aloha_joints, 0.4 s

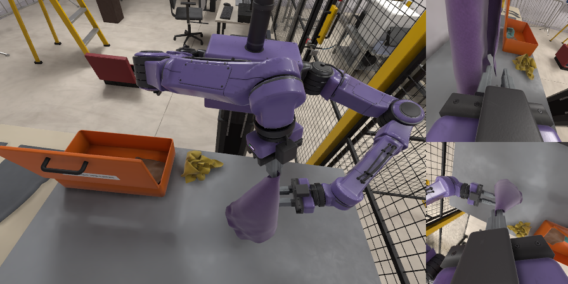R joints 115 9 95 68 -31 -111 66, 519 60 1278, 7 27 -96, 55 -81 -19, 2. L joints 88 65 74 106 -5 -49 -80, 487 108 1066, 6 -94 -34, -100 -7 1, 24. Torso joints 833. Base. Camera 764 -62 1657, -62 -5 -78, -14 99 4
[1.537, 1.134, 1.297, 1.856, -0.084, -0.850, -1.389, 0.26, 1.999, 0.165, 1.659, 1.184, -0.534, -1.939, 1.158, 0.02, 0.833, 0.000, 0.000, 0.000]

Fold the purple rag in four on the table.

[1.499, 1.095, 1.316, 1.848, -0.051, -0.811, -1.443, 0.26, 1.999, 0.165, 1.660, 1.185, -0.534, -1.939, 1.157, 0.00, 0.833, 0.000, 0.000, 0.000]
